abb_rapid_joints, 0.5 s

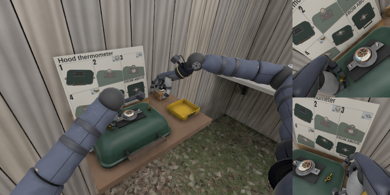R joints 118 71 -110 107 91 -50 54, 566 -287 151, 6 45 -89, 99 -13 0, 44, tips 15 7 119, 15 87 120, 6 44 74, -10 40 66, -22 39 60. L joints 74 10 -63 93 38 -92 55, 591 -45 88, 6 -2 -100, -98 21 -7, 4, tips 16 -33 124, 16 -61 126, 7 -44 74, -10 -40 66, -22 -39 60. Torso joints 619. Camera 181 141 486, 62 -58 -53, -67 -74 2
T_ROB_R: MoveAbsJ [118.0,71.1,-109.6,106.5,90.8,-50.5,53.7], vmax, fine, tool0;
T_ROB_R: g_MoveTo 43.6;
T_ROB_R: Set_thumb [15.1,6.6,119.3];
T_ROB_R: Set_index [14.5,86.9,120.1];
T_ROB_R: Set_middle [6.1,43.5,74.0];
T_ROB_R: Set_ring [-9.7,39.9,66.3];
T_ROB_R: Set_little [-21.6,39.3,59.8];
T_ROB_L: MoveAbsJ [74.1,10.4,-63.5,92.6,38.5,-91.6,55.0], vmax, fine, tool0;
T_ROB_L: g_MoveTo 4.2;
T_ROB_L: Set_thumb [15.5,-33.2,124.3];
T_ROB_L: Set_index [15.6,-61.4,125.8];
T_ROB_L: Set_middle [6.6,-43.5,74.3];
T_ROB_L: Set_ring [-10.1,-40.5,66.3];
T_ROB_L: Set_little [-21.5,-38.9,59.7];
Set_torso [619.4];

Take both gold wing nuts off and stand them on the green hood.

T_ROB_R: MoveAbsJ [118.0,71.1,-109.6,106.5,90.9,-50.5,53.7], vmax, fine, tool0;
T_ROB_R: Set_thumb [15.0,7.0,119.4];
T_ROB_R: Set_middle [6.1,43.5,74.1];
T_ROB_R: Set_ring [-9.7,39.9,66.1];
T_ROB_R: Set_little [-21.5,39.3,60.0];
T_ROB_L: MoveAbsJ [75.2,10.0,-62.6,92.1,39.3,-92.7,54.5], vmax, fine, tool0;
T_ROB_L: g_MoveTo 19.7;
T_ROB_L: Set_thumb [14.9,-18.5,124.3];
T_ROB_L: Set_index [14.8,-74.0,125.8];
T_ROB_L: Set_ring [-10.1,-40.7,66.3];
T_ROB_L: Set_little [-21.3,-38.9,59.7];
